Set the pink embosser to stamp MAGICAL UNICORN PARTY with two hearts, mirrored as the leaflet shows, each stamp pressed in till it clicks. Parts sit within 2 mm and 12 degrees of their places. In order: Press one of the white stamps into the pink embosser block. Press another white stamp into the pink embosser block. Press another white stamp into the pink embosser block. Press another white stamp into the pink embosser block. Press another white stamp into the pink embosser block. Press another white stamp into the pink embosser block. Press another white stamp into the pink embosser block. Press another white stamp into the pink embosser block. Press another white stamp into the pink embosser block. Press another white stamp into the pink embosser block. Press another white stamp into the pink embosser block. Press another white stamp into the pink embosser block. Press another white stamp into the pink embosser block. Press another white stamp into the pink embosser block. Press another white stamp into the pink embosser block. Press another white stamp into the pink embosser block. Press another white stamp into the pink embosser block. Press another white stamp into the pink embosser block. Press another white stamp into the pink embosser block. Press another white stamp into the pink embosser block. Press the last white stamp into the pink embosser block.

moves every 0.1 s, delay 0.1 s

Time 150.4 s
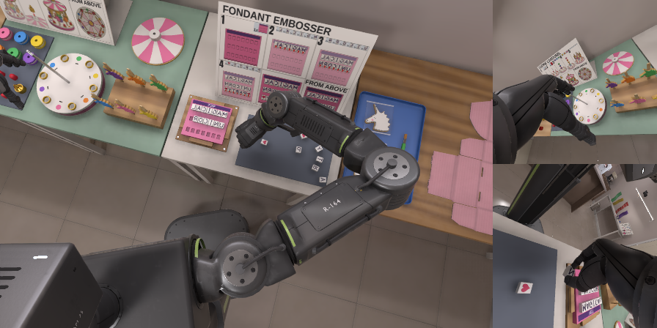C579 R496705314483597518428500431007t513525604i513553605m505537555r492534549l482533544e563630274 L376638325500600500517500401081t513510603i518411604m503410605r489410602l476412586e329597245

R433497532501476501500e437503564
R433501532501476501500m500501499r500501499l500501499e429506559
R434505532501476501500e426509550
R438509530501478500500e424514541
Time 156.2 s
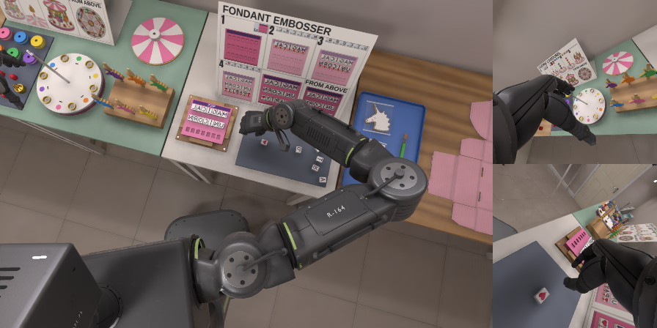C579 R504709317500600504401499516012t513522604i512557605m506536562r491534555l482533549e568630263 L376638325500600500517500401081t513510603i518411604m503410605r489410602l476412586e329597245

R517514493498514500500
R505508497
hold
hold
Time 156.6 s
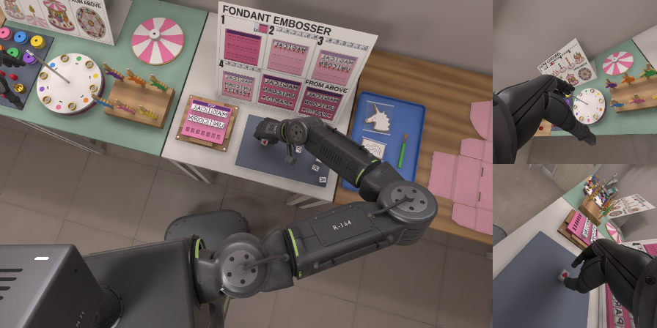C579 R512714315499600500408499538012t513522604i512557605m505536562r491534555l482533550e571632256 L376638325500600500517500401081t513510603i518411604m503410605r489410602l476412586e329597245

hold
hold
hold
hold
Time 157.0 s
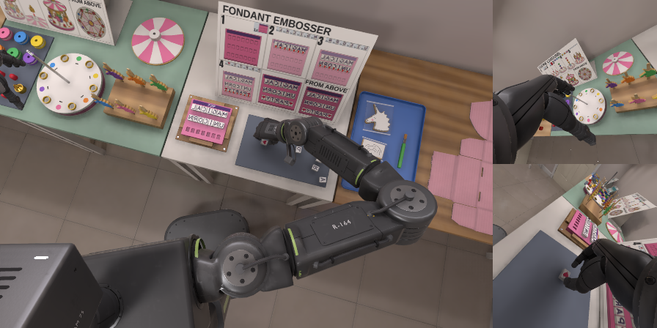C579 R512714315500600500408500538012t513522604i512557605m505536562r491533556l482533550e571632256 L376638325500600500517500401081t513510603i518411604m503410605r489410602l476412586e329597245

R499499500
R498499500
hold
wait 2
R500504499
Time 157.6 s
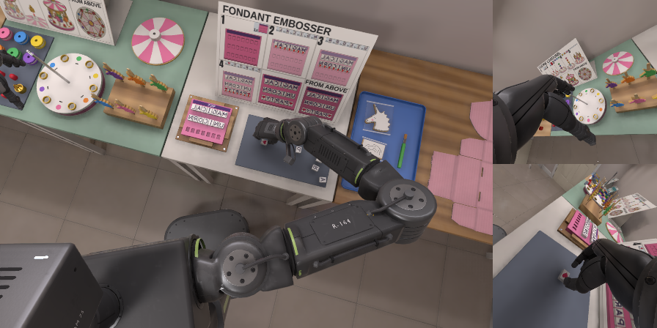C579 R512714315500600500408500538012t513522604i512557605m505536562r491533556l482533550e571632256 L376638325500600500517500401081t513510603i518411604m503410605r489410602l476412586e329597245

R501509498
R501512498
R500511499
R500508499
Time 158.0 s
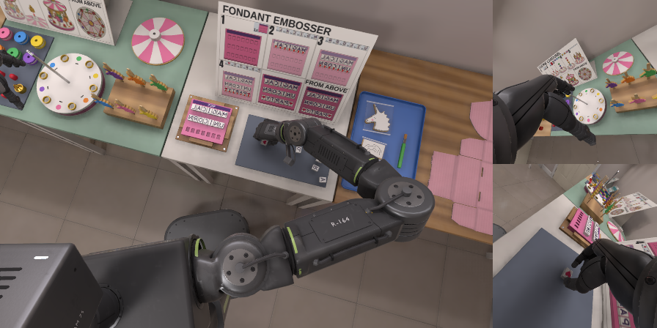C579 R512717315500600500408500538012t513522604i512557605m505536562r491533556l482533550e570632257 L376638325500600500517500401081t513510603i518411604m503410605r489410602l476412586e329597245

R500505499
R500502499500500500500
hold
R499500499
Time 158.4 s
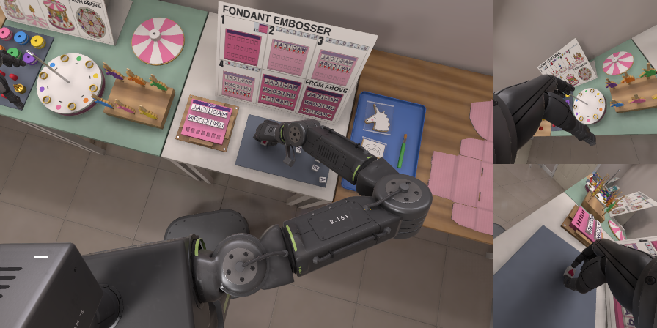C579 R512719315500600500408500538012t513522604i512557605m505536562r491533556l482533550e570632258 L376638325500600500517500401081t513510603i518411604m503410605r489410602l476412586e329597245

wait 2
Rt500504500i500496500
hold
Ri500496500
Rt500499500i500499500
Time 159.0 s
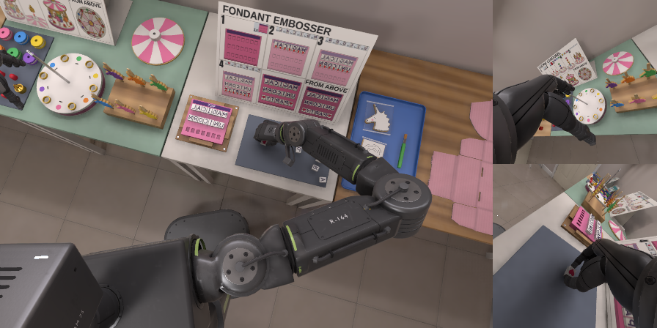C579 R512719315500600500408500538009t513524604i512555605m506536562r491533556l482533550e570632259 L376638325500600500517500401081t513510603i518411604m503410605r489410602l476412586e329597245

Rt500504499i501495499r500500499
Rt501509497i502490497m500500498r500500498l500500498
Rt501513496i502487496m500500497r500500497
hold
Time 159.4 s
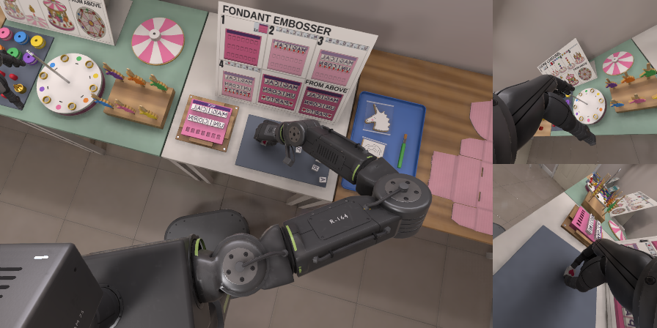C579 R512719315500600500408500538007t513525604i513553605m506536561r491533554l482533549e570632259 L376638325500600500517500401081t513510603i518411604m503410605r489410602l476412586e329597245

R500498499t501512497m500500497r500500498l501500498
R500495499m500500497r500500498
R499489499500499500500r500500498l501501498
R498481499500498500500m500500497r500500498l500500498
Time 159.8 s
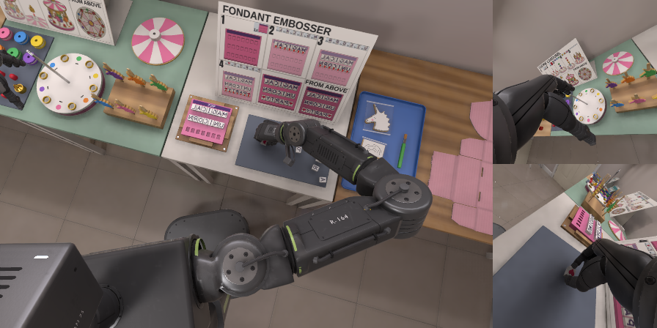C579 R512718315500600500407500538007t513526604i513553605m506537557r492533552l482533546e570632258 L376638325500600500517500401081t513510603i518411604m503410605r489410602l476412586e329597245

R491475500500489500500
R480474501500475500500m500500497r500500498l500500498
R470478503500462500500
R465483504500454500500
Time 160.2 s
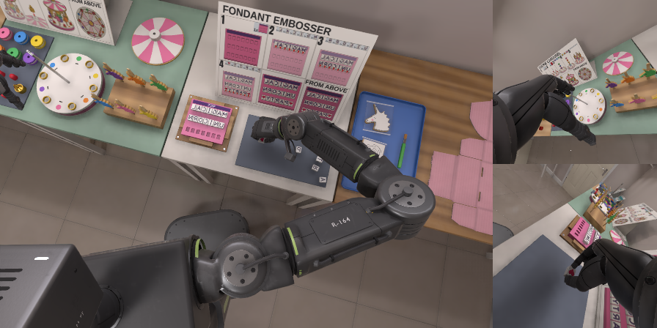C579 R509711315500600500403500523007t513526604i513553605m506537554r492533550l482534544e570632258 L376638325500600500517500401081t513510603i518411604m503410605r489410602l476412586e329597245

R463488505500452500500m500501499r500501499l500501499
R463491504500451501500
R462494503500451501500
R463496503500452500500
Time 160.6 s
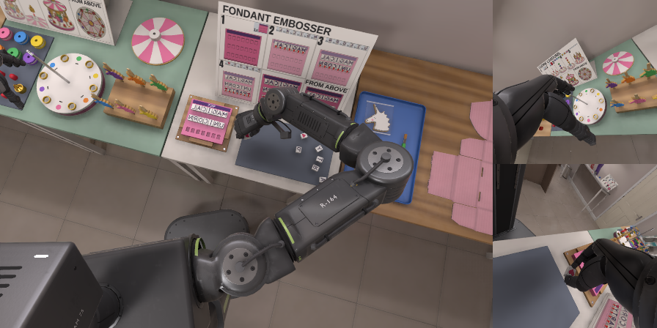C579 R495707317500600500408500462007t513526604i513553605m506538553r492534548l482535543e560631278 L376638325500600500517500401081t513510603i518411604m503410605r489410602l476412586e329597245

R463498503500452500500r500501499
R463500504500452500500
R463503503500453500500e447500546
R466505503500457500500e443492543
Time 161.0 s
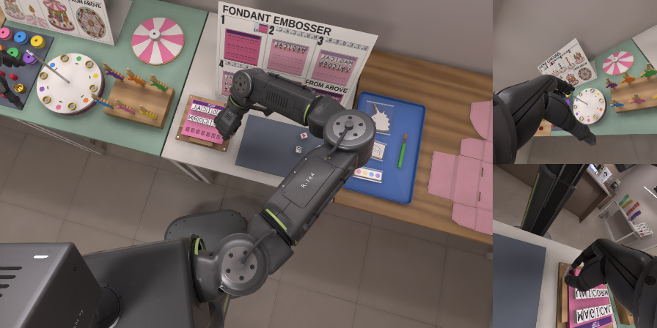C579 R483707318499600500442499419007t513526604i513553605m506538553r492535548l482535543e545633294 L376638325500600500517500401081t513510603i518411604m503410605r489410602l476412586e329597245

R473507502501465500500e448488535
R481509501501475500500
R489511500501485500500
R495509499
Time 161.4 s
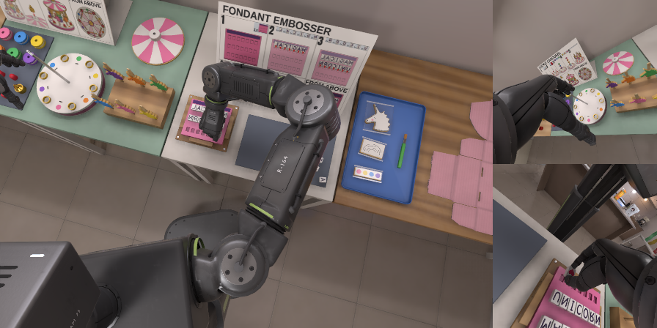C579 R476710319499600500470500404007t513526604i513553605m506538553r492535547l482535543e532630302 L376638325500600500517500401081t513510603i518411604m503410605r489410602l476412586e329596245

R499506499
hold
hold
hold
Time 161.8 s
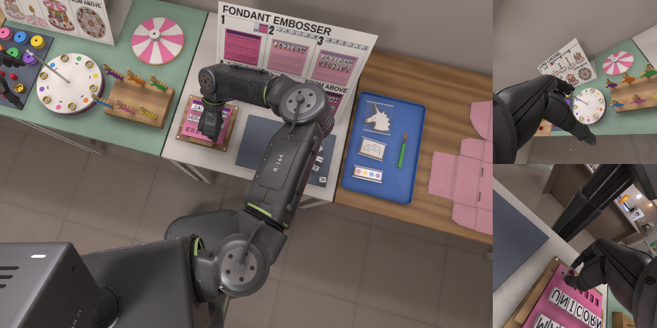C579 R475712319499600500474500403007t513526604i513553605m506538553r492535547l482535543e529632304 L376638325500600500517500401081t513510603i518411604m503410605r489410602l476412586e329596245

hold
hold
R501500499
R502500499
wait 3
R500502500500500499500
R500505500
